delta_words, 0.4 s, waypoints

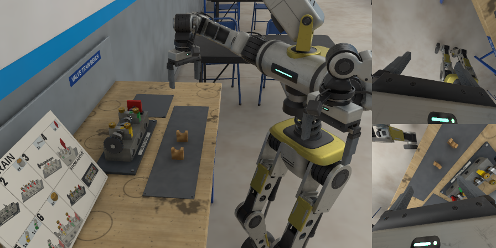R -21 485 1150, -1 100 0, -76 -1 -65, 110. L 309 453 654, 0 100 0, -46 0 89, 110. Base. Camera 745, -2 50 86, 100 4 0

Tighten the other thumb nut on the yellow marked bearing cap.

R right 6 up 3 away 2 ccw 2 tipright 1 L left 1 B500500500
